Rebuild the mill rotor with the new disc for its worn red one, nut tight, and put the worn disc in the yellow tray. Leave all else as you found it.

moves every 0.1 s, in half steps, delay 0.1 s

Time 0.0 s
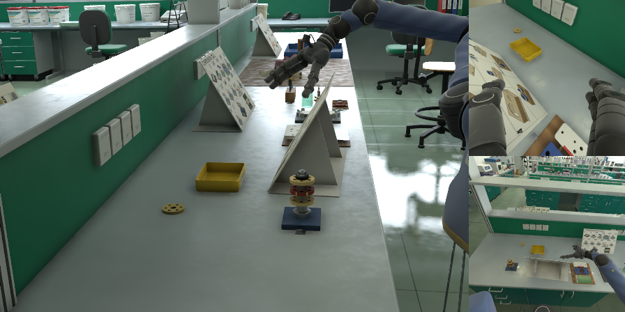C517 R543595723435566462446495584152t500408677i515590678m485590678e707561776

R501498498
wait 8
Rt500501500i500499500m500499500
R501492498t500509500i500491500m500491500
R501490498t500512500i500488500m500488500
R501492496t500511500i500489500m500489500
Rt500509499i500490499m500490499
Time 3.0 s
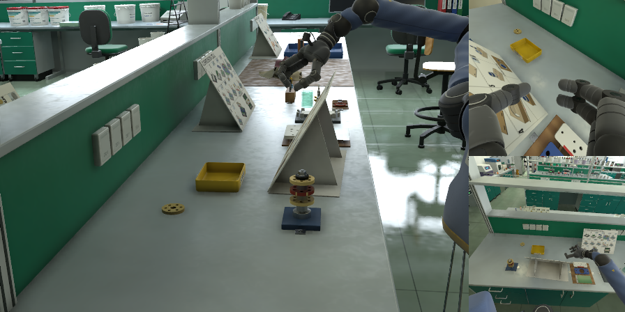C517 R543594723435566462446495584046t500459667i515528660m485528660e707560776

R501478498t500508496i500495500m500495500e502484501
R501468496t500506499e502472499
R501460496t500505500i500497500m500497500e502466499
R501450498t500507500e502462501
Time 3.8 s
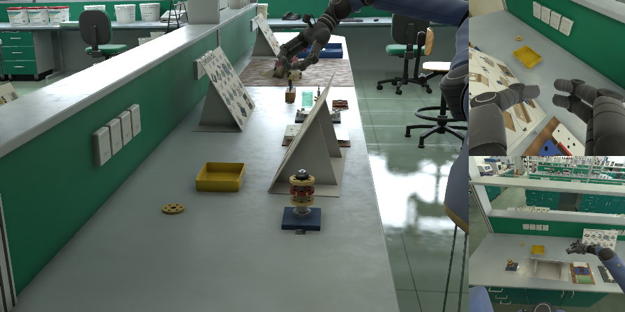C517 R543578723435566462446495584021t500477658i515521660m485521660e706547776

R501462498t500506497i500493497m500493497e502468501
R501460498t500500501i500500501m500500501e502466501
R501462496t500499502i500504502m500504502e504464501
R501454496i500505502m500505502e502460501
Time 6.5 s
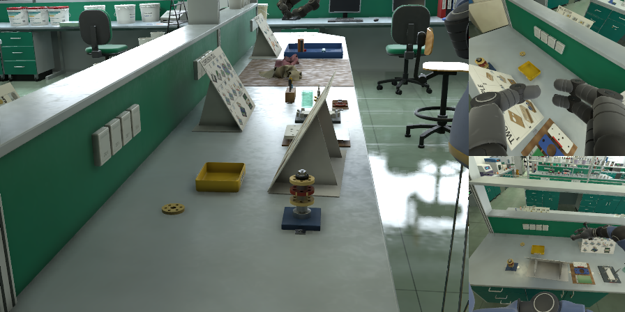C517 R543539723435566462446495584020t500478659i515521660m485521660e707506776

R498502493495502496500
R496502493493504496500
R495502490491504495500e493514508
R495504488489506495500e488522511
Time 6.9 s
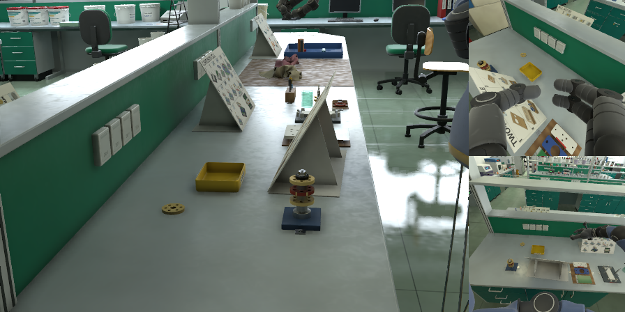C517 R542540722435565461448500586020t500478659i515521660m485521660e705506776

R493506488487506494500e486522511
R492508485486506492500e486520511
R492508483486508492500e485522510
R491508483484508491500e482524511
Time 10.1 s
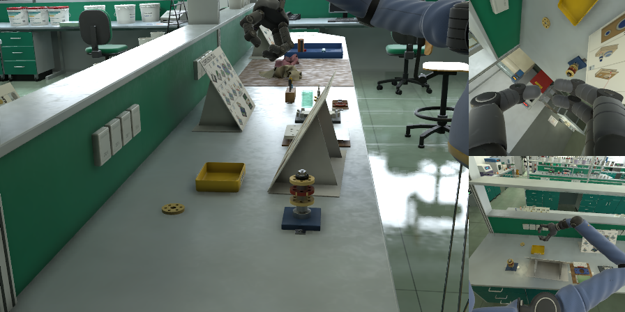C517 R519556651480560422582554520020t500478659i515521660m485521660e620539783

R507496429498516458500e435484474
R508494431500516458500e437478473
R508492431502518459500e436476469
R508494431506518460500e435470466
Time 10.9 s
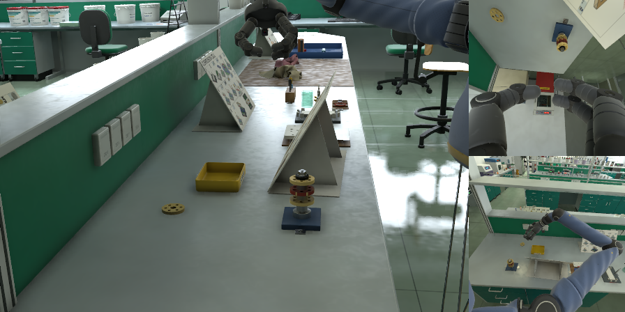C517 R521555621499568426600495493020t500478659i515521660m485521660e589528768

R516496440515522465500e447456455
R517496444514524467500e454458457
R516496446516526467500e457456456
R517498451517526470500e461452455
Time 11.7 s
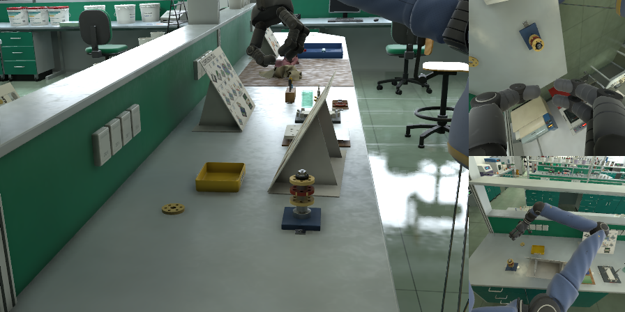C517 R527556599510580441575455452020t500478659i515521660m485521660e568507747

R517500463521530479500e477448451
R517500465521530479500e481446451
R516500467522532482500e483446451
R515500471522532483500e485450452
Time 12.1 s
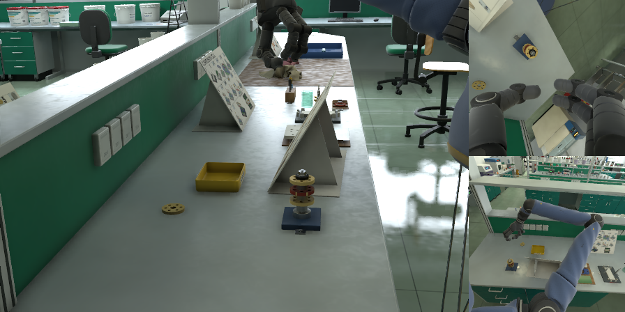C517 R529556593512586450557453433020t500478659i515521660m485521660e562494736

R514500475520532487500e489450453
R513500477520532487500e493450454
R513500479520532489500e495452453
R510498480519532491500e497454453
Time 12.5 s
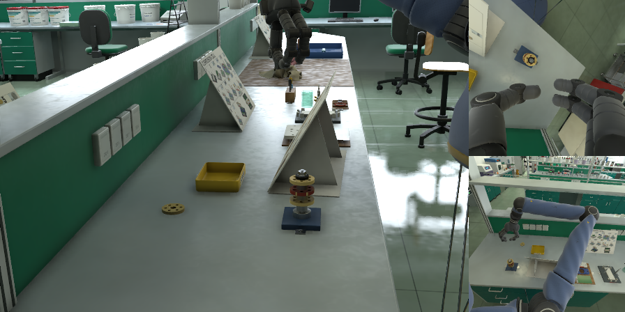C517 R532557587512592462529460413020t500478659i515521660m485521660e559483725

R510498482519532493500e499454456
R511498484519530493500e500456456
R510500486516530494500e504458457
R508500488516530496500e506462460
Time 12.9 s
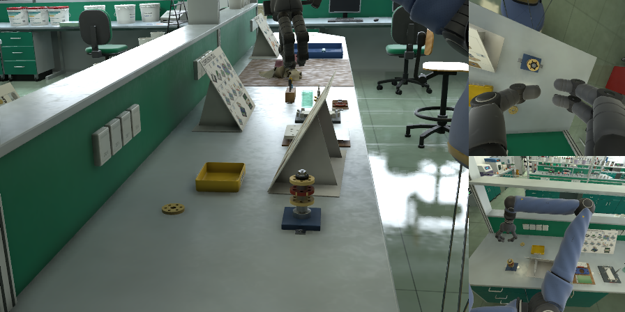C517 R534557584510596472505472404020t500478659i515521660m485521660e559472714

R507498490515528498500e504464459
R507498492515528498500e505464462
R507498492515528498500e507466462
R506498493513526500500e508470465
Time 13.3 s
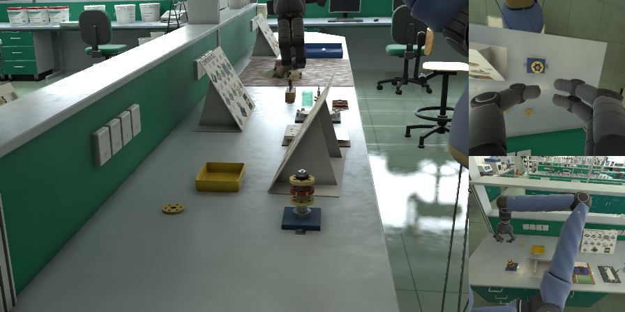C517 R535558582508598481483483403020t500478659i515521660m485521660e560463705

R504496493512524501500e508470467
R504496495512522501500e507472469
R504496495510520501500
R503498497510520503500e507480475
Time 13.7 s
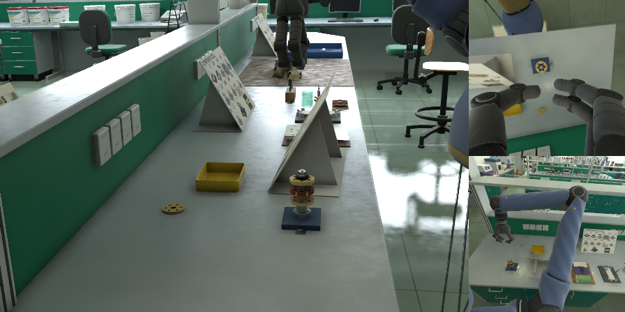C517 R535557581505599489465491407020t500478659i515521660m485521660e562456697

R503498497510520503500e509476476
R505496497508518502500
R503496497506514502500e508484481
R503496497506512502500
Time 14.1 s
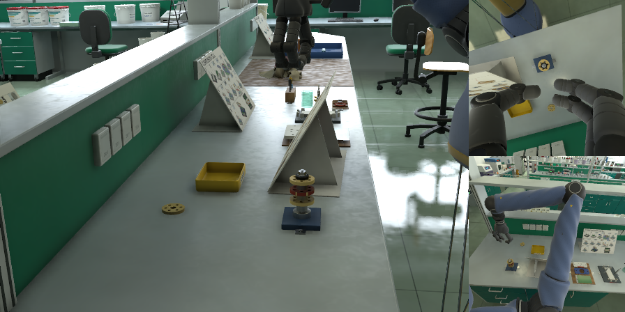C517 R535557581502600495452497413020t500478659i515521660m485521660e563452691

R503496497506512502500
R503496497505510504500e504490487
R502498499503508503500
R505496497502506501500
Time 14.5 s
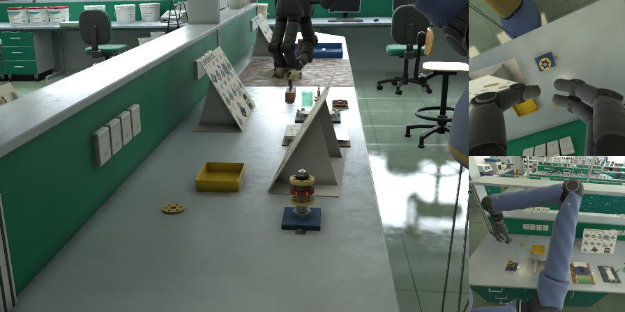C517 R535557581501600499444499417020t500478659i515521660m485521660e565449687

R502498499502504501500
hold
hold
hold
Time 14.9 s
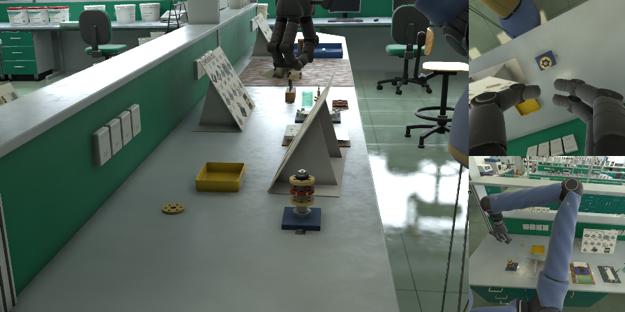C517 R535557581500600500442500419020t500478659i515521660m485521660e565448686

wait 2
R505496497e504498501
hold
R505498497
hold
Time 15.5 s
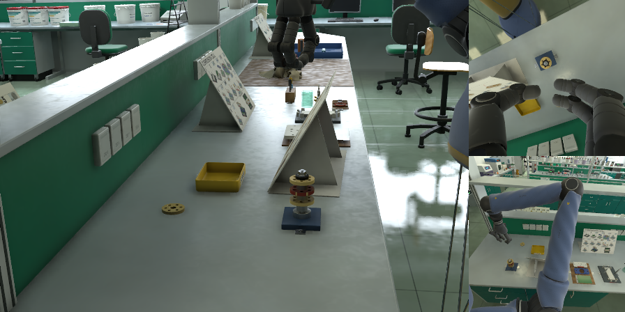C517 R535557581500600500442500419020t500478659i515521660m485521660e566447686

hold
R505526497500504500500
R507556496500506500500
R507572496500506500500e464536495
R508576494500506500500e464534494
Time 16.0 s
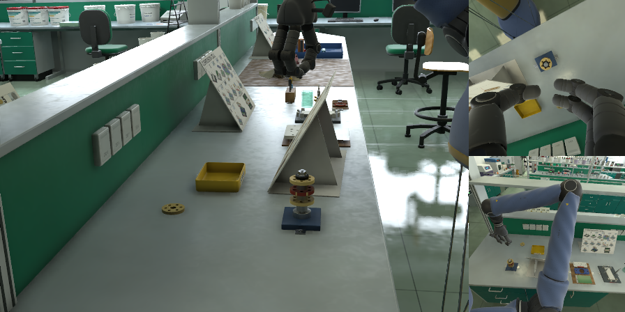C517 R536563581500600500440500420020t500478659i515521660m485521660e563451686

R510578495500506500500e462540493
R512578495500506500500e461544492
R510576495499506502500e463544491
R510578495499506502500e462546489
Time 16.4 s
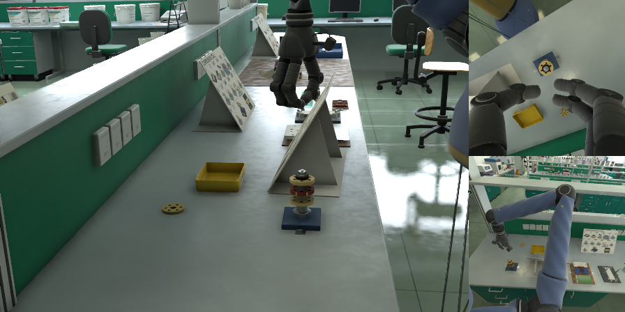C517 R537580580501600500436501423020t500478659i515521660m485521660e555458683

R509580497500506500500e462548489
R507578496500506500500e464548489
R510576495500506500500e464548487
R510572495500506500500e466548488
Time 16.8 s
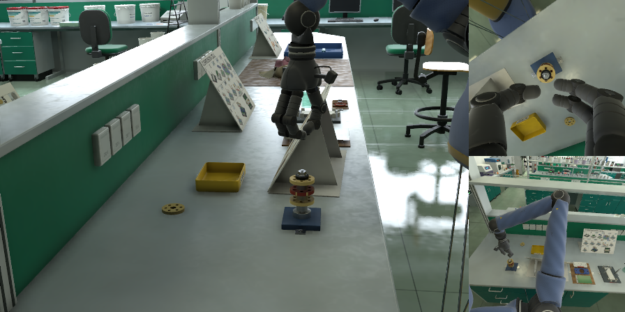C517 R538598580500600501433501426020t500478659i515521660m485521660e547467680

R509560497499504502500e471542491
R507544496499504502500e478532496
R505520497e489518501
Re496508505
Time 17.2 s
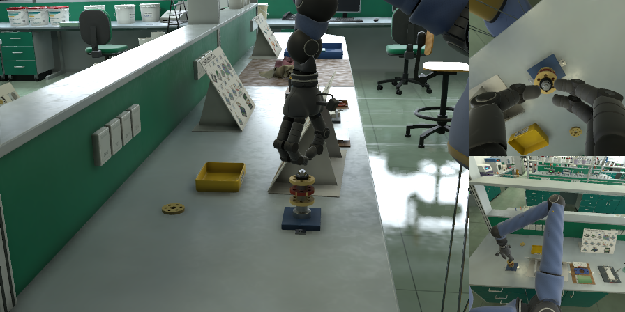C517 R540612579500600501430501428020t500478659i515521660m485521660e541475676

R502498499
hold
hold
hold
R501498498
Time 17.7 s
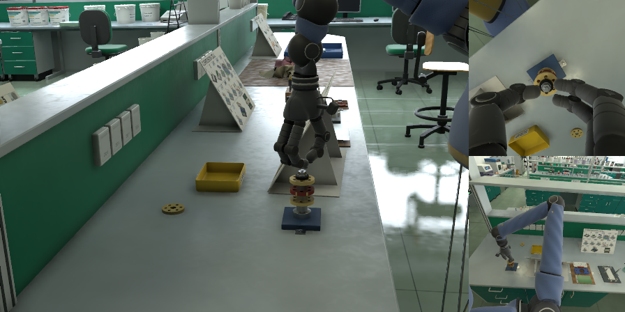C517 R540613579500600500430500429020t500478659i515521660m485521660e541476676

hold
hold
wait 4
R502500499500498500500t500502500i500498500m500498500
R504506501498496499500
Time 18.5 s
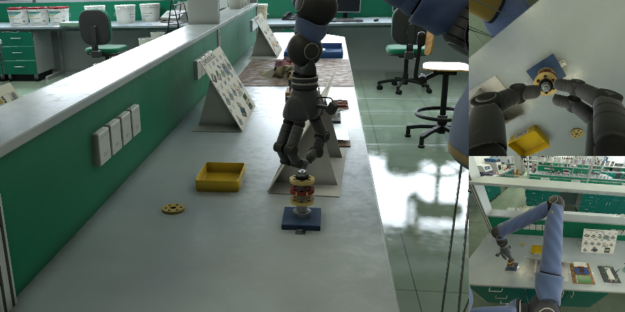C517 R540613579500600500430500429020t500478659i515521660m485521660e541476676

R504518501
R502526499
R501524496
R503518497
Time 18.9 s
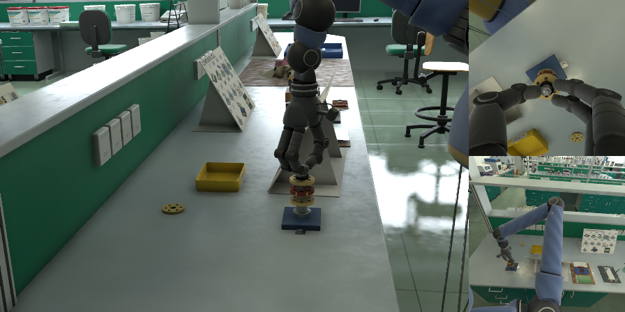C517 R540617579501600499431500428016t500480659i515519660m485519660e539479676

R502512499e497504497
R502506499e499502498
R502500499e498506499
hold
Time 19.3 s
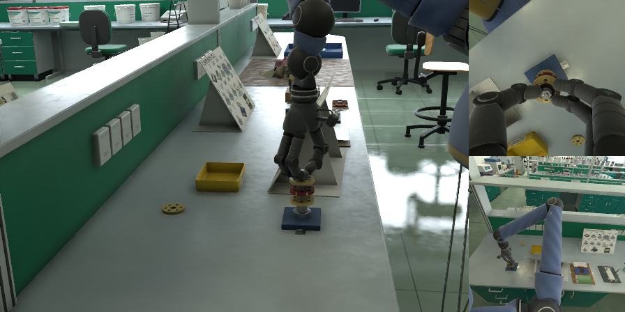C517 R540620579500600500431500428016t500480658i515519660m485519660e538480675

hold
Rt500503500i500496500m500496500
Rt500504500i500495500m500495500
Ri500495500
Rt500499500i500495500m500501500
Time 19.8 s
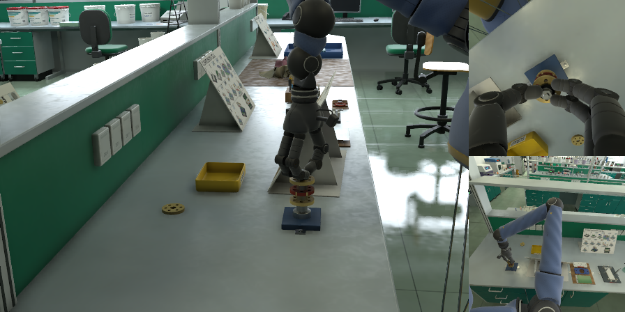C517 R540620579500600500431500428012t500481659i515515660m485517660e538480675

Ri500495500
Ri500495500
Ri500495500
Rt500504499i500498499m500498500
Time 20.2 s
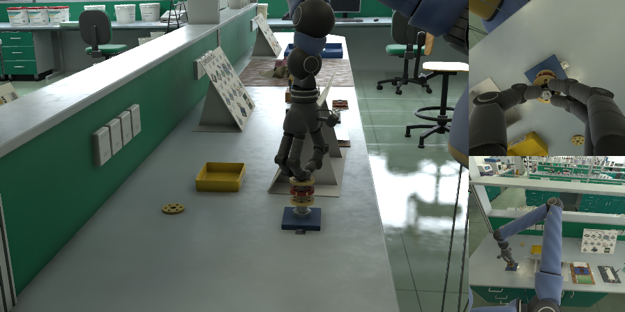C517 R540620579500600500431500428010t500481658i515510660m485517660e538480675

Rt500510495i500494496m500492497
Rt500516491i500491493m500487494
Rt500517490i500490493m500486493
Rt500518489i500492495m500484492
